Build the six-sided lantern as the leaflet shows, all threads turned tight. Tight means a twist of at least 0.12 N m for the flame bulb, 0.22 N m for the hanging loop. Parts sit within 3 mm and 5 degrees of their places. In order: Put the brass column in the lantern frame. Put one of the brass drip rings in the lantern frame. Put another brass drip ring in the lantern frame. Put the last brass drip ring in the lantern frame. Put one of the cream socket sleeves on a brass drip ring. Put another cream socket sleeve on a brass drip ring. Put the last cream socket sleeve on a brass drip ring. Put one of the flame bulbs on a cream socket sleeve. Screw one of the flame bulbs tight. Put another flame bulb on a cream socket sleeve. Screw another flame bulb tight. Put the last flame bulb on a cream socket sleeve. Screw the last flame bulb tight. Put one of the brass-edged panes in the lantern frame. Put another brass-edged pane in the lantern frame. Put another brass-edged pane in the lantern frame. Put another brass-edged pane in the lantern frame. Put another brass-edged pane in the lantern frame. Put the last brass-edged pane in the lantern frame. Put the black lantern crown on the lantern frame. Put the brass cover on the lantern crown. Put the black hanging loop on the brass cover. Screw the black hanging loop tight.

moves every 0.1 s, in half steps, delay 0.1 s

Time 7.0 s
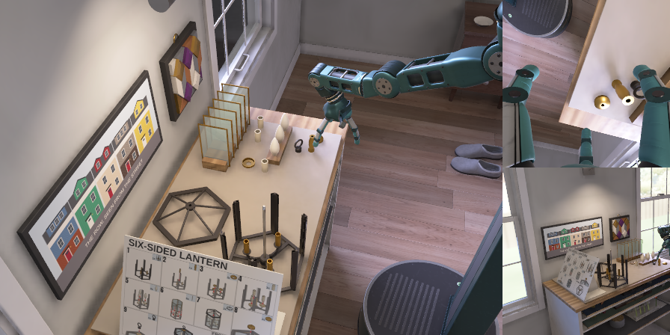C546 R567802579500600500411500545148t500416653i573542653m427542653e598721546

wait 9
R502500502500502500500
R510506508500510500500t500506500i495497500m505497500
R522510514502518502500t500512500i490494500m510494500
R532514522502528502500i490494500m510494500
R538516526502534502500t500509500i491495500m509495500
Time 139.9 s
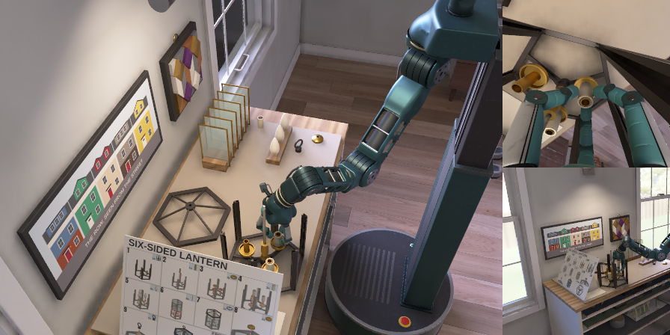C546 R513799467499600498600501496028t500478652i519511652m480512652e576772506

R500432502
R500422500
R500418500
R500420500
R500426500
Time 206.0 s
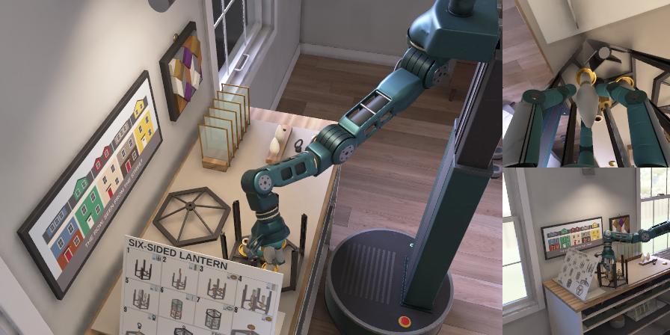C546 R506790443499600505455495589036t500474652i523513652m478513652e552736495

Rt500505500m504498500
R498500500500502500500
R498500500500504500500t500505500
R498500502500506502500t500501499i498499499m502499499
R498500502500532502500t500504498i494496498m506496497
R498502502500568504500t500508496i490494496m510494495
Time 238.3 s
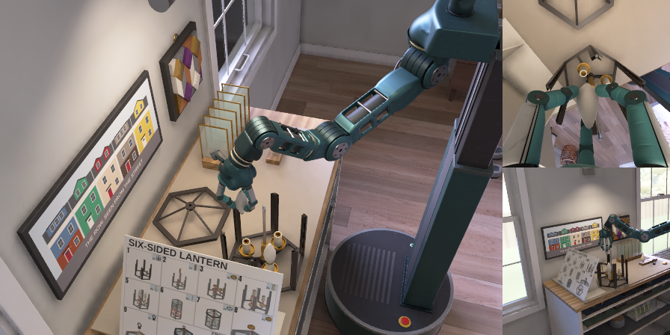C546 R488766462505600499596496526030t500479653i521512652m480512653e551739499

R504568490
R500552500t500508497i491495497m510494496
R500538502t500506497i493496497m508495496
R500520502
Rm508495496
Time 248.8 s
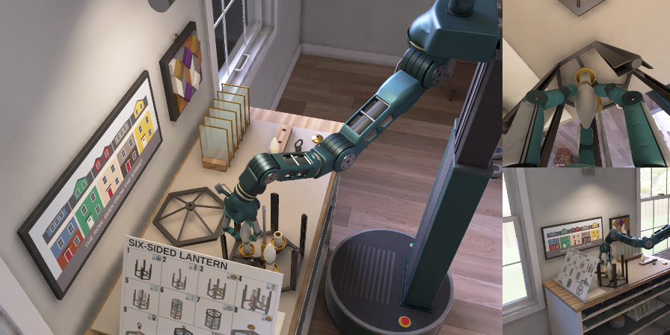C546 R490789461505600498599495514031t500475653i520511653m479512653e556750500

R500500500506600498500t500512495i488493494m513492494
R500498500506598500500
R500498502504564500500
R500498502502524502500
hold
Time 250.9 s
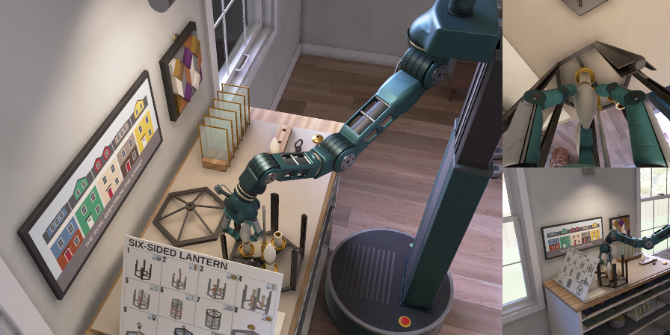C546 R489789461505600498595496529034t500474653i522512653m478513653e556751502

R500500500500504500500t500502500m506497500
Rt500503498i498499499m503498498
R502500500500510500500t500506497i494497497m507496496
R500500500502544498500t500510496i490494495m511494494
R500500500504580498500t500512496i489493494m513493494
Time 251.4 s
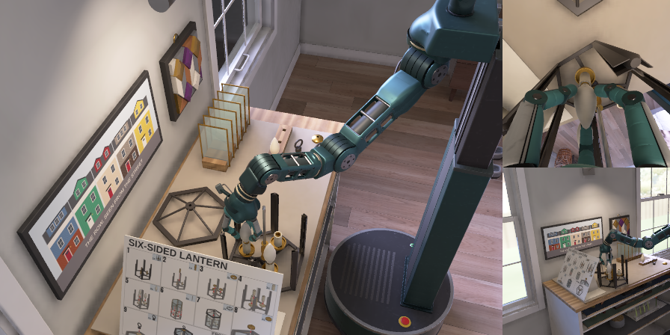C546 R489789461505600498599495514030t500476653i519511652m480512653e556750500

R500500500506600498500
R500498500506598500500
R500498502506562500500t500510496
R500498502502524500500
hold
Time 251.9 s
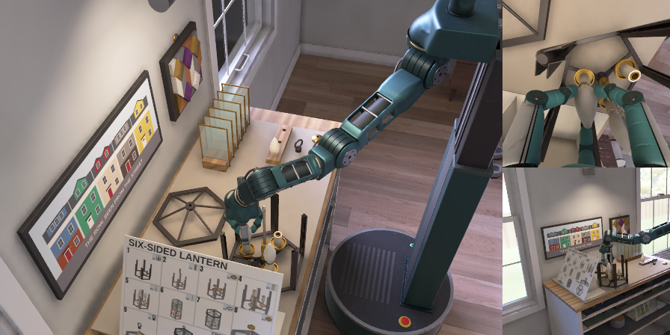C546 R490789461505600498587495451030t500476653i519511652m480512653e554738494

hold
Rt500508497i492495496m509494496
R500498502502498500500t500503499i497498499m503498499
Rt500499500i501500500m499500500
R500498502500492500500t500499500i501501500
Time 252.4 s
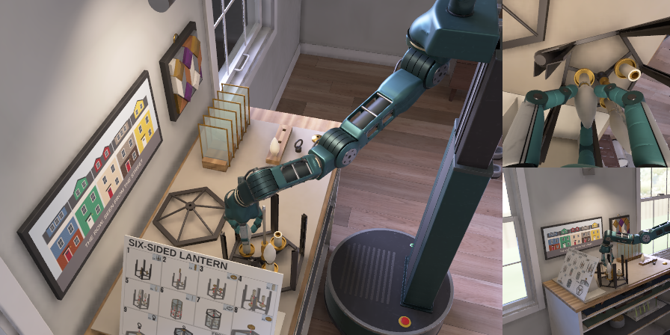C546 R490789461505600499587495452031t500475653i520511653m479512653e554738493

R500500500496456500500t500498500i502501500m499501500
R500500500494416500500
R500500502494398502500
R500500502494400502500
R500500500496436502500
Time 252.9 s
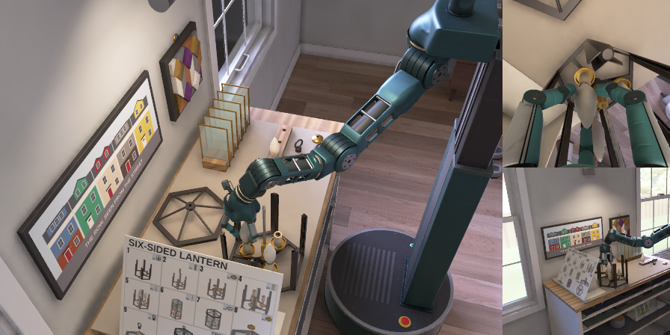C546 R490789461505600498598495519035t500473653i522512653m478513653e556750501

hold
R500500500
hold
Rt500505500i497498500m503498500
Rt500507500i495497500m505497500
R500500500500502500500t500504500
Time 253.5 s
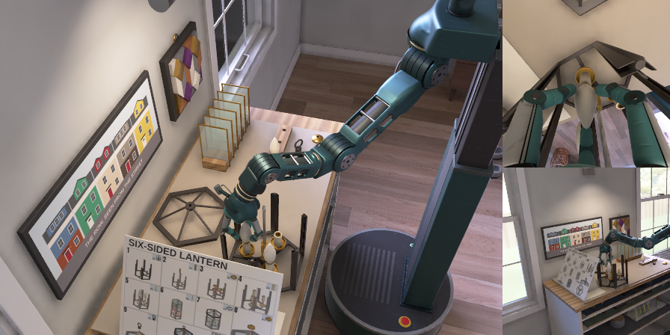C546 R489789461505600498596496529033t500475653i521512653m478513653e556751502

R502500500502504500500t500504498i497499499m504498498
R502502500502510500500t500507496i493496496m508495495
R502502500502544498500t500511495i489494494m512493494
R502500500504580498500t500511495i488493494m512493494
R500500500506600498500i489494495
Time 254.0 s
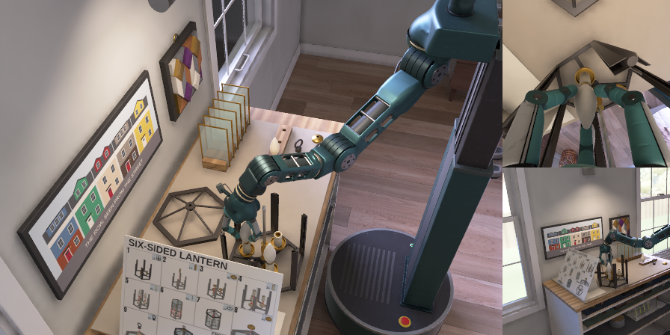C546 R489789461506600498600494506030t500476653i519511652m480512652e556748499

R500500500506600500500
R500498502504564502500
R500498502502522502500
hold
hold
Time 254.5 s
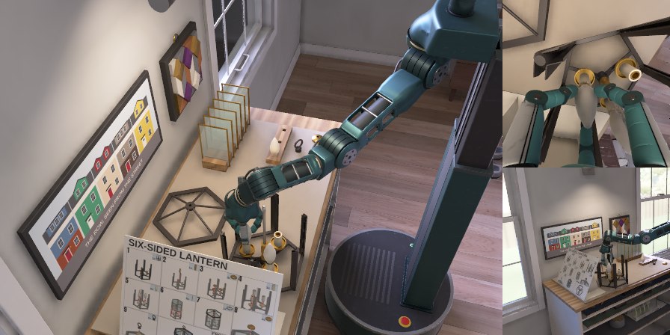C546 R489789461505600498587495451030t500476653i519511652m480512652e554739494

hold
Rt500508497i492495496m509495496
Rt500503499i497498499m503498499
R500498502500498500500t500499500i501500500m499500500
R500498502500490500500t500499500i501501500
R500500500498456500500t500498500i502501500m499501500
R502502500496418500500
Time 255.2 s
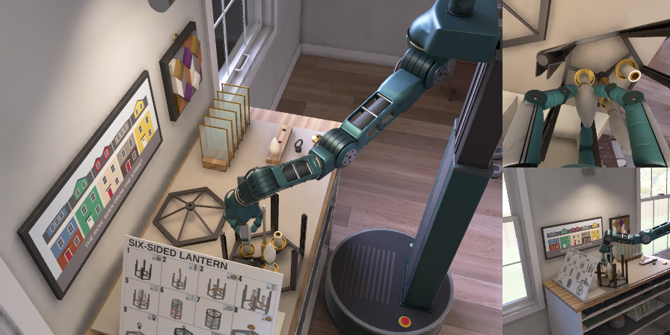C546 R489789461505600498591495458033t500475653i521512653m478513653e555742495

R502500502494398500500
R500500502494400502500
R498500500496438502500
R498500500498478502500
R500498500500496500500
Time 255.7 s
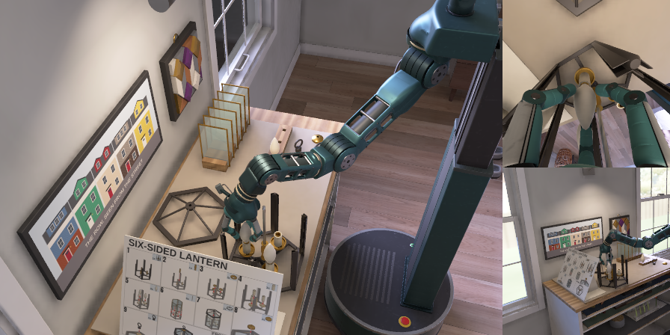C546 R489789462505600498596496529035t500473653i522513653m477513653e556751502

hold
Ri501500500
Rt500504500i497498500m503498500
R500500500500502500500t500506500i495497500m505497500
Rt500506500
R502500500500504500500t500503499i498499499m502499499
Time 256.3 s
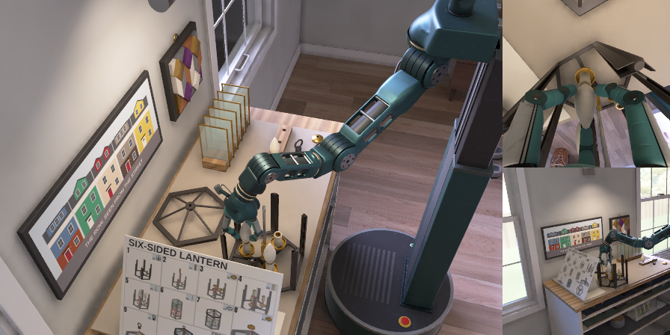C546 R489789461505600498596496529032t500476654i520512653m479512653e556751502

R502502500500510500500t500506497i494497497m506496497
R502502500502544498500t500509496i490494495m510494495
R502502500504580498500t500511495i488493494m512493494
R500500500506600498500
R500500500508600500500
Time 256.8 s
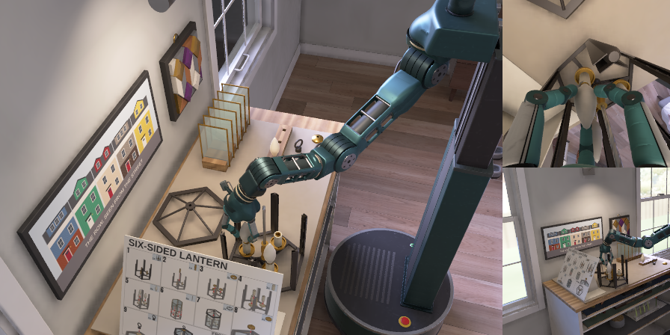C546 R490789461505600498599494488029t500476653i519511652m480512652e556745497

R500500500506564500500
hold
R500498502500504500500
hold
hold
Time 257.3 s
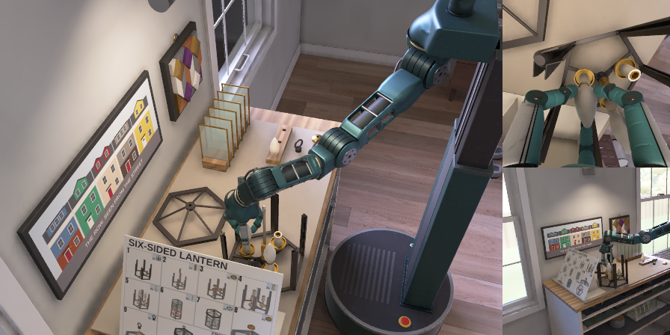C546 R490789461505600498587495451029t500476653i519511652m480512652e554738493

Rt500508497i492495496m509495496
R500500502500498500500t500503499i497498499m503498499
Rt500499500i501500500m499500500
R500500502500492500500t500499500i501501500m499501500
R500500500498456500500t500498500i502501500m499501500
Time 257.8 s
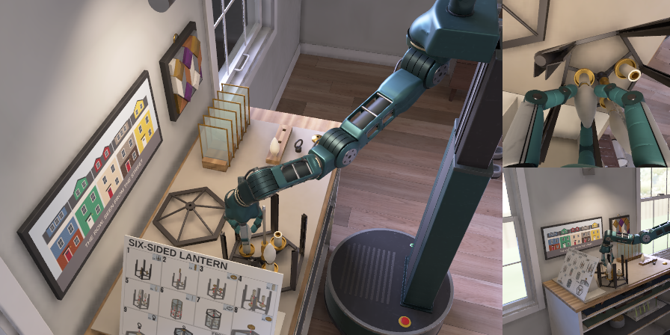C546 R490789461505600498588495454033t500475653i520512653m478513652e554739494

R500500500496418500500
R500500500494398502500
R500500502494400502500
R500500502496436502500
hold
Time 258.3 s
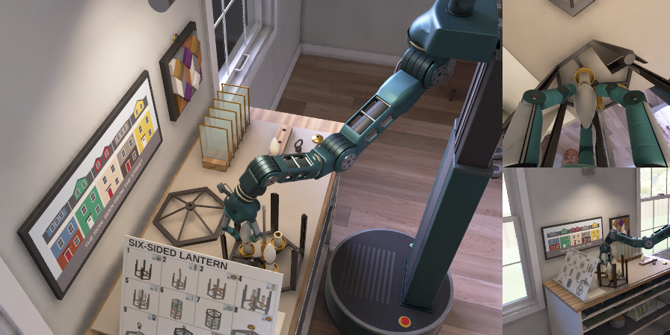C546 R489789462505600498596496529035t500473653i521512653m478513652e556751502

R500500500500496500500
R500500500m501500500
Ri501501500
Rt500504500i497498500m502499500
R500500500500502500500t500506500i495497500m504498500
Rt500506500m504497500
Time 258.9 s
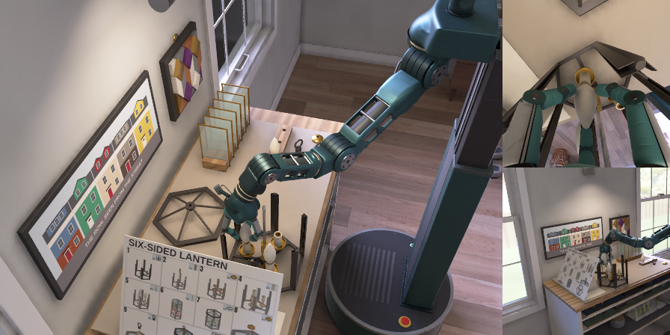C546 R489789462505600499596496529033t500475653i521512653m478513653e556751502

R502500500500504500500t500503499i498499499m502499499
R502500500500510500500t500506497i494496496m506497497
R502502500502544498500t500509495i490494494m510494495
R502502500504580498500t500511495i488493494m512493494
R502500500506600498500
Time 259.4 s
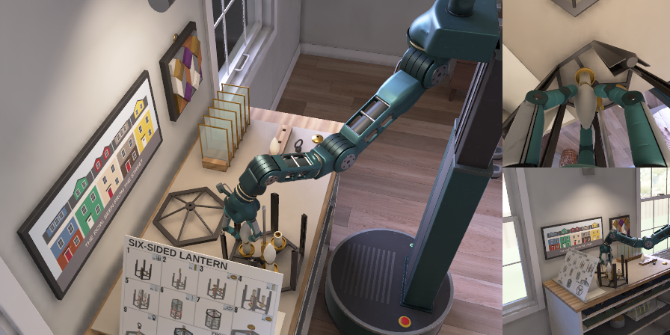C546 R489790461506600498600495506030t500476653i519511652m479512652e556748499

R500498500506600500500
R500498500506564500500m511494495
hold
R500498502
R500498502500500502500
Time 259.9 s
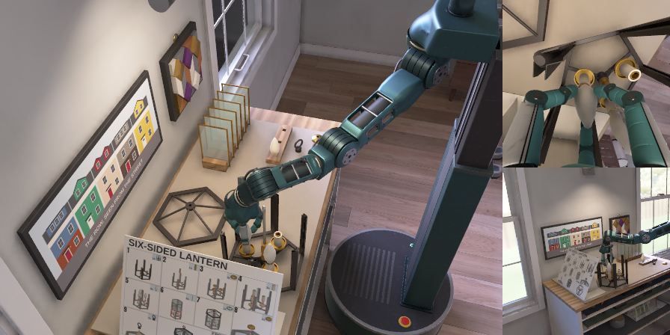C546 R490790461505600499587495452030t500476653i519511652m479512652e554738493

Rt500509497i491495496m509495497
Rt500507498i492496497m507496498
Rm507496497
Rt500507497m508495497
Rt500504498i496498498m504498498
Rt500500499i500500499m501500500
R500500500500498498500t500499500i501500500m499500500
Rt500498500i501501500m499501500
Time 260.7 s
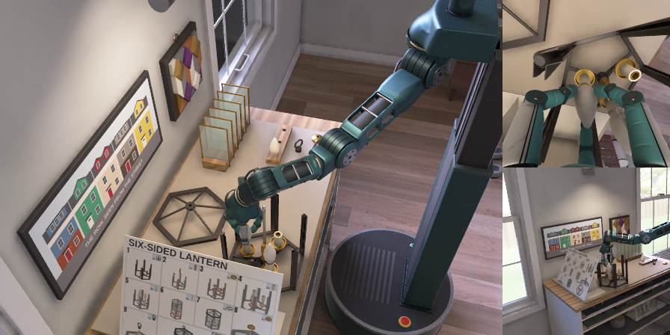C546 R490790461505600499587495452032t500475653i520511652m478512652e554738493

R500500502498476500500i501501500
R500500500496436502500m499501500
R502502500496406502500
R500500502494394502500
R498498502494416502500m501499500
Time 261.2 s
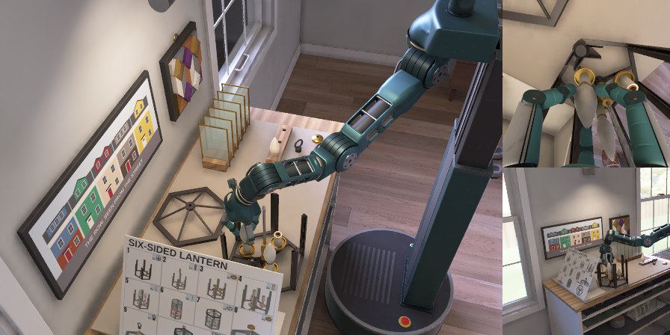C546 R490790461505600499600495501035t500473653i521512653m477513652e557750500

R498498502498458502500
R500500500500490500500i501501500
hold
hold
hold
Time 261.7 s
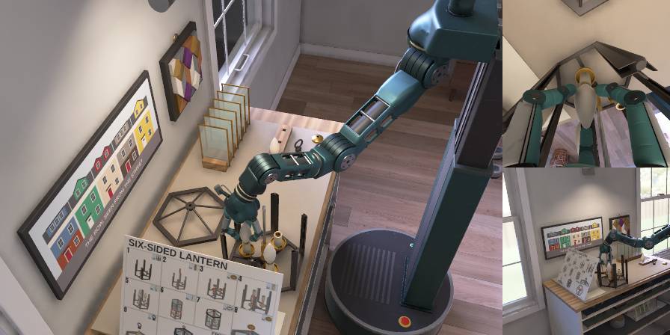C546 R489789461505600499596496529035t500473653i522513653m478513652e556751502

Rt500504500i497498500m502499500
R500500500500502500500t500506500i496497500m504498500
R500500500500504500500
R502500500500510500500t500502499i499499499m501499499
R502502500502544498500t500505497i495497497m505497497
